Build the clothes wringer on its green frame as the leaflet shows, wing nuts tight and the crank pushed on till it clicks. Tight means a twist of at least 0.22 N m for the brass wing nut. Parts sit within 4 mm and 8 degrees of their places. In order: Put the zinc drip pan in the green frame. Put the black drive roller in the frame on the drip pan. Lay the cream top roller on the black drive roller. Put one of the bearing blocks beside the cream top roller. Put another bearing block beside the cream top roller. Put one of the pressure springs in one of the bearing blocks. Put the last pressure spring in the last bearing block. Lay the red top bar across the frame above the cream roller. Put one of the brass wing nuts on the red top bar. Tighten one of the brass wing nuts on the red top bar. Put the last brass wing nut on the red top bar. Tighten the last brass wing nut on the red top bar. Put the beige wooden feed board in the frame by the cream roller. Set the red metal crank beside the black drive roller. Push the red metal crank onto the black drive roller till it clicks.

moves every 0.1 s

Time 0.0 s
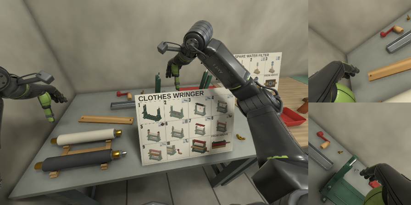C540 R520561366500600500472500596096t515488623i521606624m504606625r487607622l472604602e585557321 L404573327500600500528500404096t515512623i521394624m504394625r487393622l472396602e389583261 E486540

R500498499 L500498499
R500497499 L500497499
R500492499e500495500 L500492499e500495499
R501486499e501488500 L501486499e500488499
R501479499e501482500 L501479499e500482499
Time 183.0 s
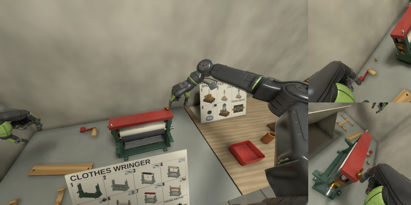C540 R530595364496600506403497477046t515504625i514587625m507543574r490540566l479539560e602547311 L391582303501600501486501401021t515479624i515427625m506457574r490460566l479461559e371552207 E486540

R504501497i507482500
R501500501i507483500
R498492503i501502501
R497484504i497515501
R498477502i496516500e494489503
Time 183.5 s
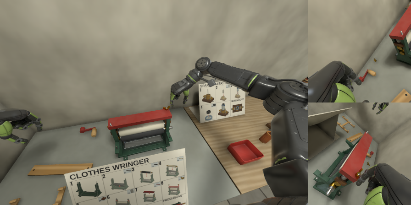C540 R529593366497600505403498474041t515504625i520578626m507543574r490540566l479539560e597547314 L391582304501600501486501401021t515479624i515427625m506457574r490460566l479461559e369552209 E486540

R499475501i496511499
R500483499i497505499
R501492498
hold
hold
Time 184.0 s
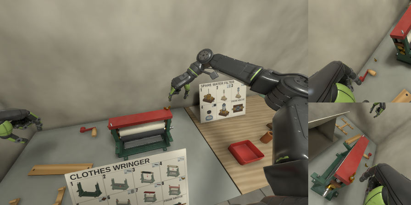C540 R529586366497600505403498474047t515504625i515589625m507543574r490540566l479539560e597543314 L391582304501600501486501401021t515479624i515427625m506457574r490460566l479461559e370552209 E486540

hold
Le500496500
hold
Re498499501 Le500494499
hold
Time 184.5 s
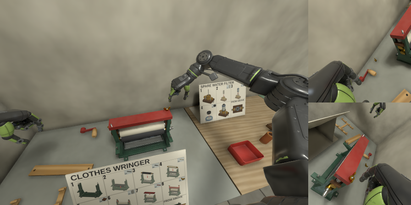C540 R529587366497600505403498474047t515504625i515589625m507543574r490540566l479539560e597543314 L391583304501600500486501401021t515479624i515427625m506457574r490460566l479461559e370551208 E486540

Re498501501 Le500495500
hold
Re498501501 Le500494500
hold
Le501494500
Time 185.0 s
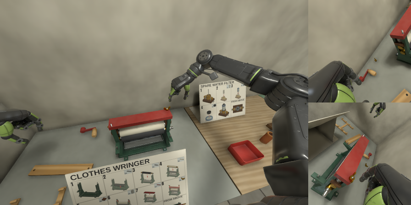C540 R529587366497600505403498474047t515504625i515589625m507543574r490540566l479539560e597543314 L391582304501600501486501401021t515479624i515427625m506457574r490460566l479461559e370549207 E486540

hold
Le502494501
hold
Le501495500
hold
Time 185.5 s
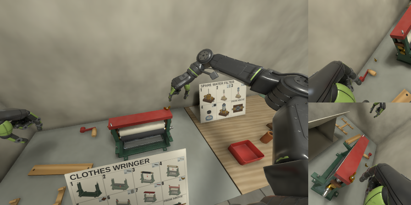C540 R529586366497600505403498474047t515504625i515589625m507543574r490540566l479539560e597543314 L391582304501600501486501401021t515479624i515427625m506457574r490460566l479461559e370546207 E486540

hold
hold
hold
R506498495500505500500 L505508511500497499500t500501500
R512496491499511500500 L509519523501493498500
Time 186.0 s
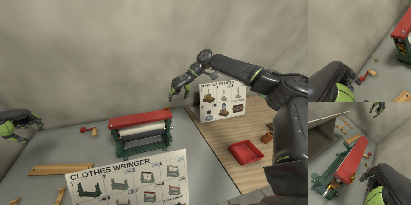C540 R530586366497600505403498477047t515504625i515589625m507543574r490540566l479539560e598543313 L391583306502600501488501401021t515479624i515427625m506457574r490460566l479461559e371544209 E486540

R516496490499515501500 L512526532502489497500e500491529
R516496490500517501500 L514528537502486496500e501494536
R515496491500518500500 L515530539502484495500e503494541
R513495491499518500500 L514530539503483495500e506494544
R512495491499518501500 L512529539504482495500e509497546
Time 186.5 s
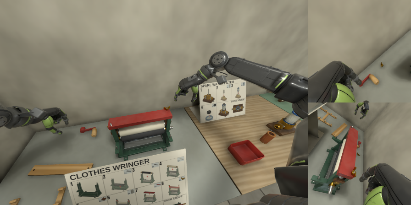C540 R537584361498600504400497508047t515504625i515589625m507543574r490540566l479539560e610543303 L397599326508600505514503401022t515479624i515427625m506457574r490460566l479461559e371540228 E486540

R512496491499518501500 L512528538504482494500
R513496491499518500500 L513528536503482494500
R512495491499518500500 L513527536503482495500
R512496491499518500500 L512528536503482495500
R512496491499518500500 L511528536503481495500
